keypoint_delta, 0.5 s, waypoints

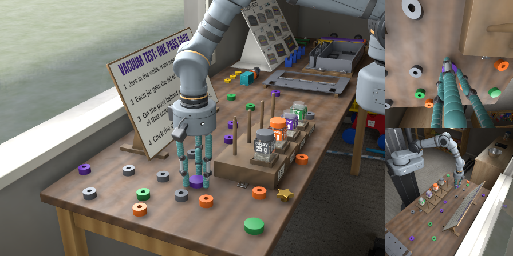R -9 571 951, 0 100 0, 94 0 33, 40. Base. Camera 590, -2 42 91, 100 4 0

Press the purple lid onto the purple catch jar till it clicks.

R515402511508500503492500497
